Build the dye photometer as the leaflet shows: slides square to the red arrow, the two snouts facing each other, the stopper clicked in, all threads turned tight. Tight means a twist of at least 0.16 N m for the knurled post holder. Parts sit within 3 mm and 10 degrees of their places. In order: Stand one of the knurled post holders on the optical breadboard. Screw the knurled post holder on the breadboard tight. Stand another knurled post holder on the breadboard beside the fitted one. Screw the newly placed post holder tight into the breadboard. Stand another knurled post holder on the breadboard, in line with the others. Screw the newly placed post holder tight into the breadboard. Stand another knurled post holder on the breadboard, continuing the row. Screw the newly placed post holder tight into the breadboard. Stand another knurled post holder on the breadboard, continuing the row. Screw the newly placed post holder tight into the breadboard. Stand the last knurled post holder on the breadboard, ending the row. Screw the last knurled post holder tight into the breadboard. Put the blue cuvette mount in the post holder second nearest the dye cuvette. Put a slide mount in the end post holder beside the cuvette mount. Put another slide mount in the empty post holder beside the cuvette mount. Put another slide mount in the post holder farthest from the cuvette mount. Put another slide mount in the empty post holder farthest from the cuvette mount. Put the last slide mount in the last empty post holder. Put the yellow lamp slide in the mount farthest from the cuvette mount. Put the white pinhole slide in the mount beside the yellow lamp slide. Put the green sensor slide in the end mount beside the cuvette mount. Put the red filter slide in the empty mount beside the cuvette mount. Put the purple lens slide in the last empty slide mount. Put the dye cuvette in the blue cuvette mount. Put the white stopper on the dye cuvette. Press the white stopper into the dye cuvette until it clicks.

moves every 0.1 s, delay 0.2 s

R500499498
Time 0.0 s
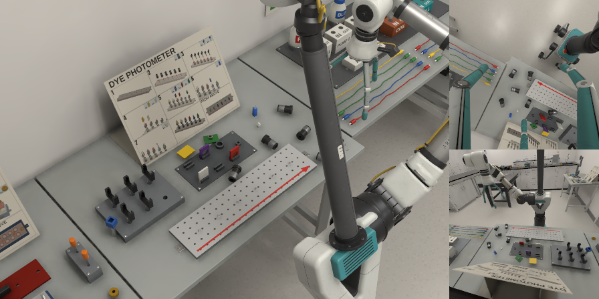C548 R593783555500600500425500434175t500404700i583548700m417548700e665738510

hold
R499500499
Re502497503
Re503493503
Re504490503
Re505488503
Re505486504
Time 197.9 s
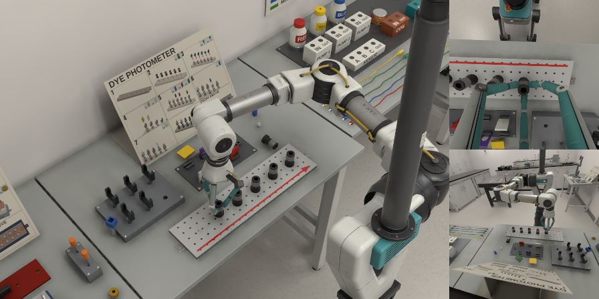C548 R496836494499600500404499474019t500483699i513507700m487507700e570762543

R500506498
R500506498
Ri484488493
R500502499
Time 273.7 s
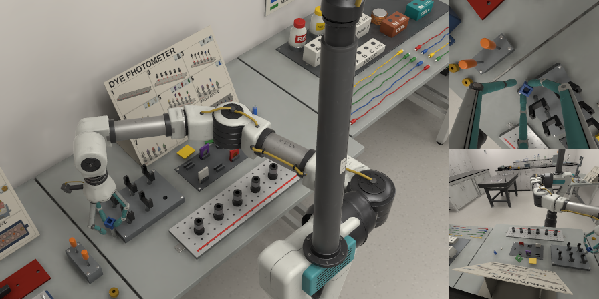C548 R420833477500600499540501592029t500474699i517507699m484507699e506764504

R500464499
R500444499
R501433498
R505429500
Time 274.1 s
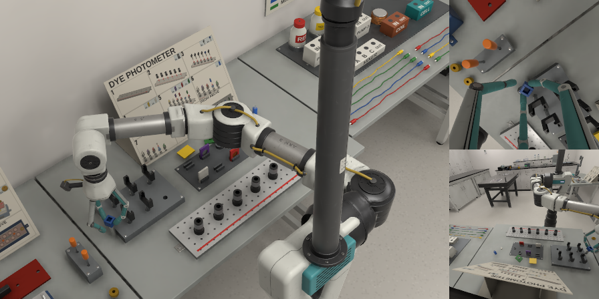C548 R420828478500600499540501592029t500474699i517508699m484507699e506760504

R512431503500501500500
R529447511500503500500
R546466520500505500500
R560483527500506500500
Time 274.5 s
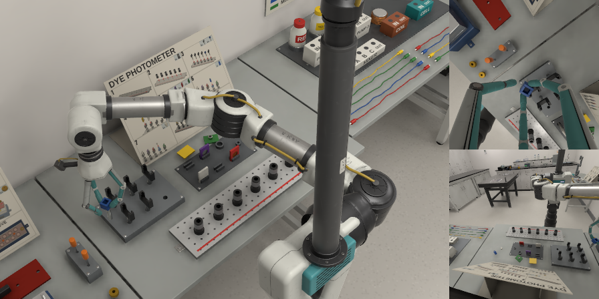C548 R422806478500600500540501592029t500474699i517508699m484507699e508749504

R566493530500507500500e556495551
R569497530500507499500e560496548
R569498530500507499500
R569499529499507499500
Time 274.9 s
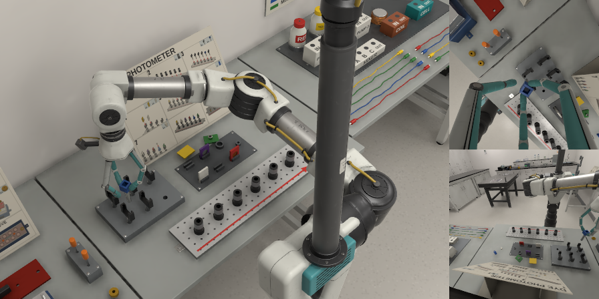C548 R440800487499600500546501589029t500474699i517508699m484507699e525747521

R568499529499507499500
R568499529499507499500
R568499529500507499500e568498526
R568499529500507499500e573494522
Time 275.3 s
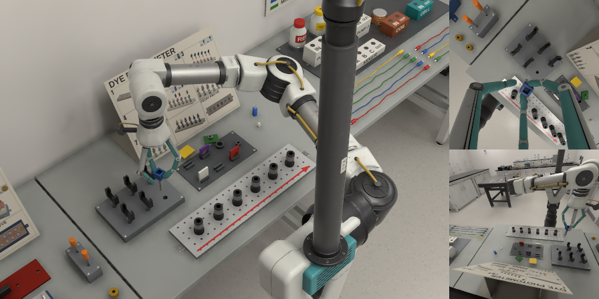C548 R461800497498600499553502585029t500474699i517508699m484507699e545748533

R568499529500508499500e573494517
R568499529499507499500e575502514
R568499529499507499500e575507510
R568499529499507499500e576510506
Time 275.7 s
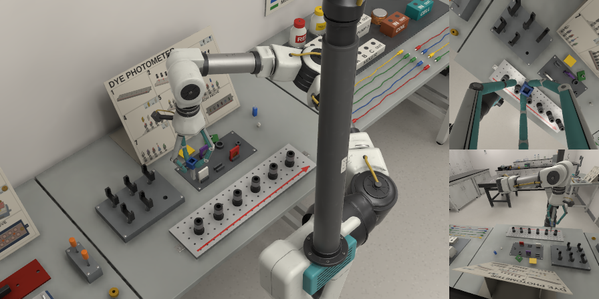C548 R483800507498600499559502581029t500474699i517508699m484507699e568746539

R568498529499507499500e574511501
R568498529500507499500e575509496
R568498529500507499500
R568499529500507499500
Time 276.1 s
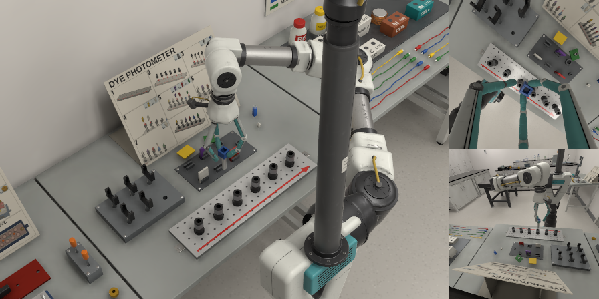C548 R504800517498600498565503576029t500474699i517508699m484507699e592749540

R567500528499507499500
R560508526499507499500
R550517521500506499500
R533529514
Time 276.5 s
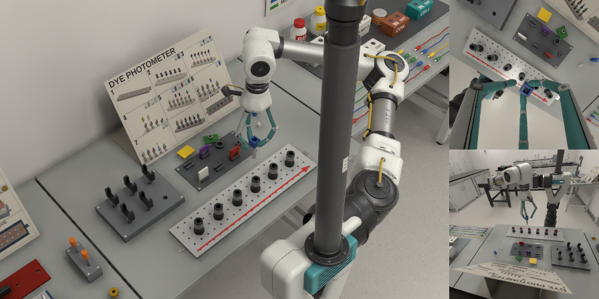C548 R526801526498600498571503570029t500474699i517508699m484507699e614753536

R518535506
R507528501
hold
hold
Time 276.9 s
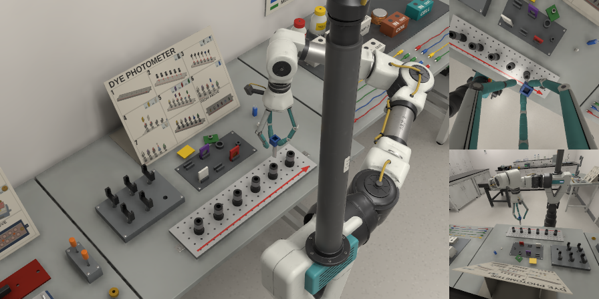C548 R536810531498600498574503567029t500474699i517508699m484507699e624758533

hold
hold
hold
hold
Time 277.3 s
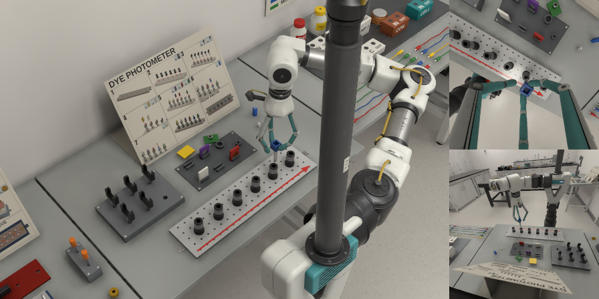C548 R537812531499600498574502567029t500474699i517508699m484507699e624758533

R499499499
hold
hold
R499499498
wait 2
R499502498500499501500
R499505498501499502500
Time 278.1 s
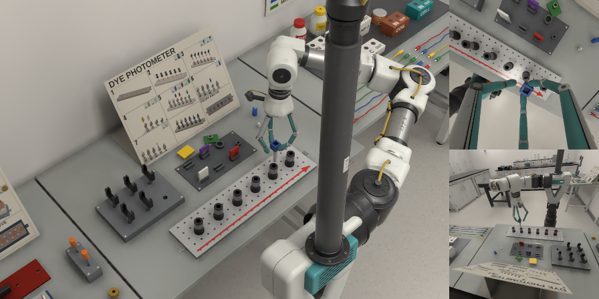C548 R536813531499600498574502567029t500474699i517508699m484507699e624758533

R499508498501499502500
R500509498501499502500
R499509498
R500508498
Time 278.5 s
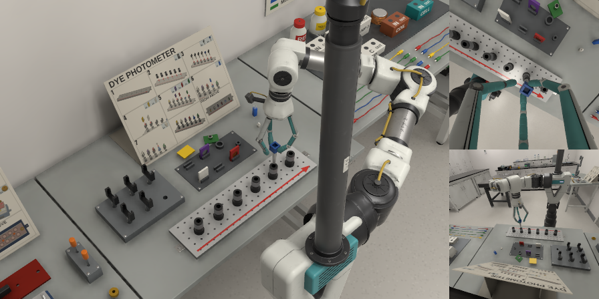C548 R536815531497600499573503568029t500474699i517508699m484507699e625759532

R500507498
R500506498
R500504498
hold
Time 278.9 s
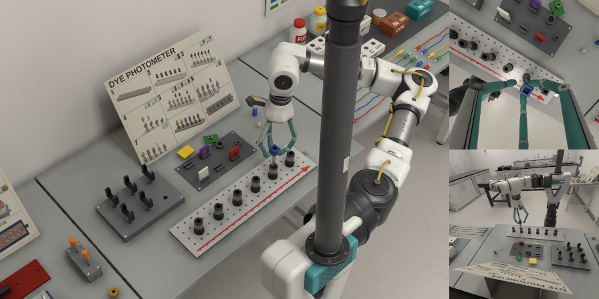C548 R536818531496600499573504569029t500474699i517508699m484507699e626760532

hold
hold
R499505499
R499512499
R500517499e507501497
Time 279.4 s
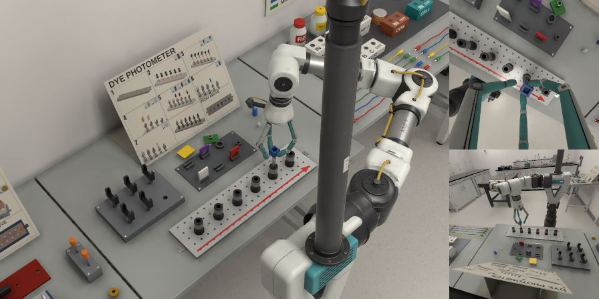C548 R536819531496600499573504569029t500474699i517508699m484507699e626760532

R500518499e506502497
R500515498
R500512498
hold
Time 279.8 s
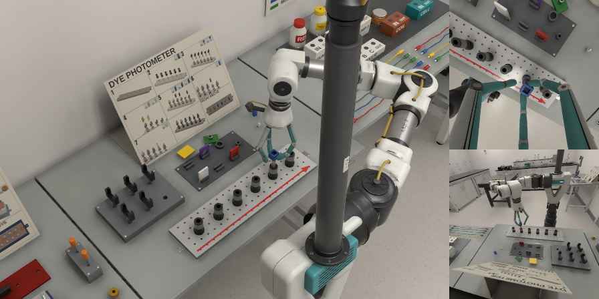C548 R536824531496600499573503569029t500474699i517508699m484507699e627761531

hold
hold
hold
Ri494499499m506499499
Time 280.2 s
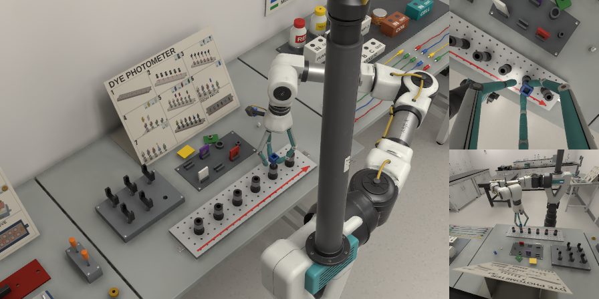C548 R536827531496600499573504569029t500474699i517508699m484507699e627761531

Ri498500500m502500500
Ri501500500m499500500
Rt500498500i501501500m499501500
Rt500497500i501501499m499501499
Rt500497500i502501500m498501500
Rt500495500i506504500m494504500
Rt500490500i512508500m488508500
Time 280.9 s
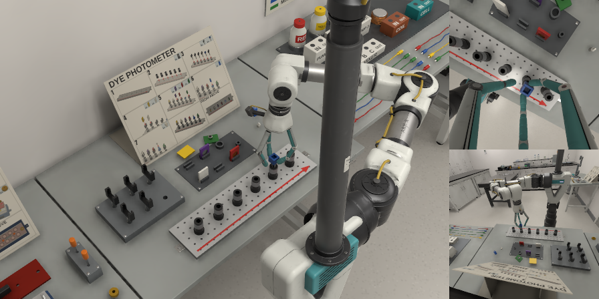C548 R536827531496600499573504569033t500471699i518509699m482508699e627761531

Rt500489500i513509500m487509500
Rt500494500m491507500
Rt500499500i504503500
Rt500502500
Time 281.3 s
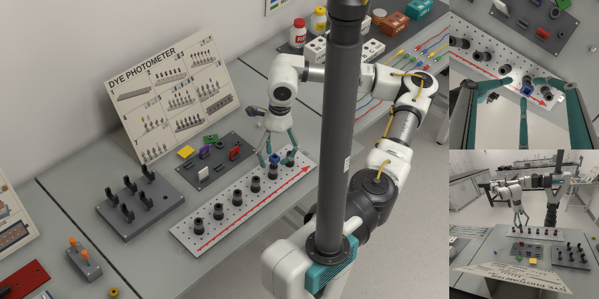C548 R536827531496600499573504569061t500460699i531517700m469517700e627761531

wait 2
R498498498500501500500
R491490496500507500500
R480482494500515500500
R462481490499529500500
